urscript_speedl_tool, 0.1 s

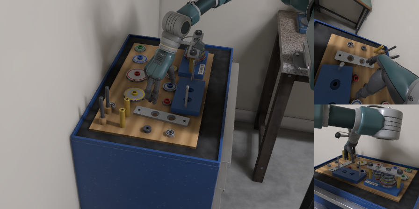R 45 759 1027, 10 99 12, -62 15 -77, 96, tips 15 -9 124, 24 101 125, 6 102 125, -10 40 66, -22 39 59. Base. Camera 831, 2 62 78, 100 -3 0

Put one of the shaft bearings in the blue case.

speedl(in_tool([0.032, 0.027, 0.003, -0.05, 0.03, 0.11]), a=5)
rq_move(62)
set_thumb([0.001, 0.029, 0.001])
set_index([-0.001, -0.030, 0.001])
set_middle([0.000, -0.032, -0.001])
set_ring([0.000, 0.000, 0.000])
set_little([0.000, 0.000, 0.000])
set_base([0.000, 0.000, 0.00])
